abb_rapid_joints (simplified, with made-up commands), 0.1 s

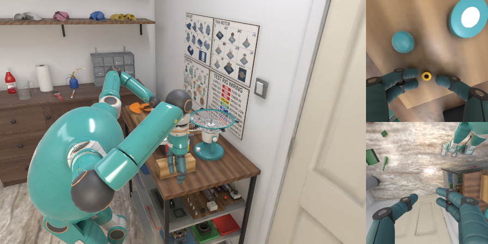R joints 141 103 -80 110 122 -115 -56, 361 -362 331, 1 0 -100, -17 99 -1, 36, tips 0 -27 145, 12 26 147, -12 26 146. L joints 102 120 -104 132 -91 62 21, 305 436 10, 0 1 -100, 98 -19 0, 30, tips 0 24 129, 12 -23 130, -12 -23 131. Torso joints 412. Base. Camera 287 -989 821, 12 89 -44, 99 -12 3
T_ROB_R: MoveAbsJ [141.2,103.3,-79.6,110.1,121.6,-115.3,-56.1], v10, fine, tool0;
T_ROB_R: g_MoveTo 35.6;
T_ROB_R: Set_thumb [0.0,-27.0,145.1];
T_ROB_R: Set_index [11.5,25.7,146.6];
T_ROB_R: Set_middle [-11.5,25.8,146.4];
T_ROB_L: MoveAbsJ [101.7,120.5,-103.9,132.1,-91.1,62.2,21.1], v10, fine, tool0;
T_ROB_L: g_MoveTo 29.7;
T_ROB_L: Set_thumb [0.0,23.8,129.1];
T_ROB_L: Set_index [11.5,-23.2,130.4];
T_ROB_L: Set_middle [-11.5,-22.8,130.7];
Set_torso [412.4];
Set_base [0.0,0.0,0.0];

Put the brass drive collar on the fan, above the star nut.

T_ROB_R: Set_index [11.5,25.4,145.9];
T_ROB_R: Set_middle [-11.5,25.5,146.3];
T_ROB_L: MoveAbsJ [101.8,120.7,-103.6,132.2,-90.8,62.6,21.0], v20, fine, tool0;
T_ROB_L: g_MoveTo 29.6;
T_ROB_L: Set_thumb [0.0,23.7,129.1];
T_ROB_L: Set_index [11.5,-23.3,130.3];
T_ROB_L: Set_middle [-11.5,-23.1,130.9];
Set_base [-0.1,0.0,0.0];
